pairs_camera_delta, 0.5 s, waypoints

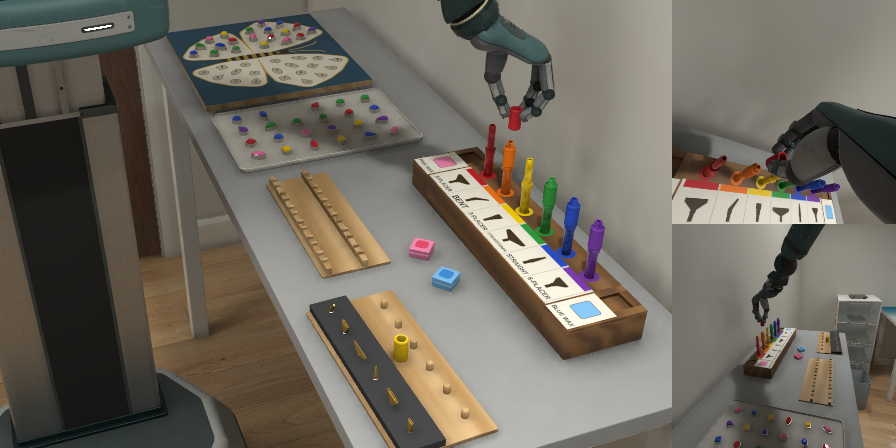R 243 -157 1268, 4 84 54, 100 0 -7, 8, tips 15 35 124, 21 58 125, 4 59 125. Base. Camera 747, -1 -84 -55

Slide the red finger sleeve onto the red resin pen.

position x=+1 y=+1 z=-1 rotation rx=+0.0 ry=+0.2 rz=+0.7 grip=-8 thumb thumb_x=+1 thumb_y=+11 thumb_z=-4 index index_x=+0 index_y=-7 index_z=-2 middle middle_x=+0 middle_y=-4 middle_z=-2 | base forward=-62 left=+0 turn_left=-0.1
